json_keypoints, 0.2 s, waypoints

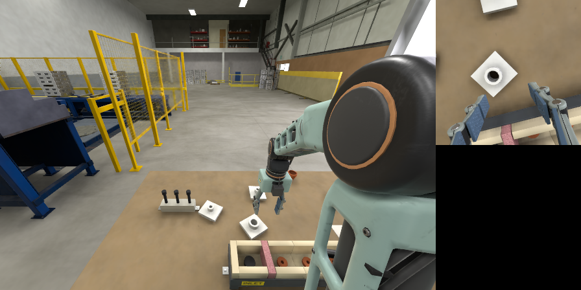R 409 -62 156, 2 -1 -100, -1 -100 1, 72. Base. Camera 11 135 653, 89 0 -46, 0 -100 0
{"arm": {"points": [406.5, -60.8, 276.1, 409.7, -15.9, 155.8, 409.1, -107.7, 156.5]}, "base": [0.0, 0.0, 0.000]}

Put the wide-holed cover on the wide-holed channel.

{"arm": {"points": [431.7, -30.9, 251.2, 431.8, 14.1, 130.9, 431.2, -77.6, 131.5]}, "base": [-0.1, 0.1, 0.000]}
